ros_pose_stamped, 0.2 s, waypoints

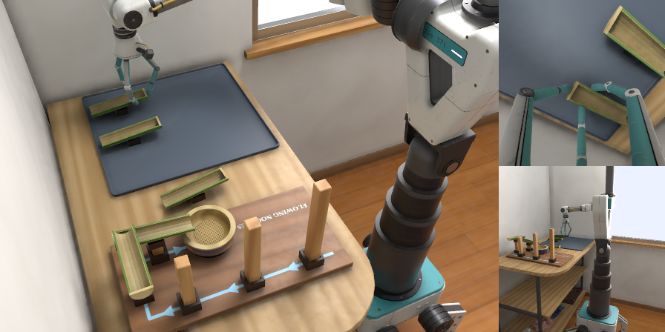R 562 -614 832, 0 1 -100, 100 0 0, 46, tips 0 -29 199, 25 14 200, -26 14 199. Base. Camera 731 590 1726, -28 -64 -71, -92 40 0
pose: {position: {x: 0.5617, y: -0.6136, z: 0.8317}, orientation: {x: -0.708, y: -0.706, z: -0.003, w: 0.002}}
gripper: {position: 0.0456}
thumb: {thumb_x: 0.0000, thumb_y: -0.0291, thumb_z: 0.1987}
index: {index_x: 0.0254, index_y: 0.0138, index_z: 0.1995}
middle: {middle_x: -0.0260, middle_y: 0.0142, middle_z: 0.1990}
base: {forward: 0.0000, left: 0.0000, turn_left: 0.000}

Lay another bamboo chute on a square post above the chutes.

pose: {position: {x: 0.5618, y: -0.6132, z: 0.8540}, orientation: {x: -0.708, y: -0.706, z: -0.003, w: 0.002}}
gripper: {position: 0.0304}
thumb: {thumb_x: 0.0000, thumb_y: -0.0258, thumb_z: 0.1980}
index: {index_x: 0.0181, index_y: 0.0106, index_z: 0.1978}
middle: {middle_x: -0.0195, middle_y: 0.0118, middle_z: 0.1975}
base: {forward: 0.0002, left: 0.0000, turn_left: 0.000}
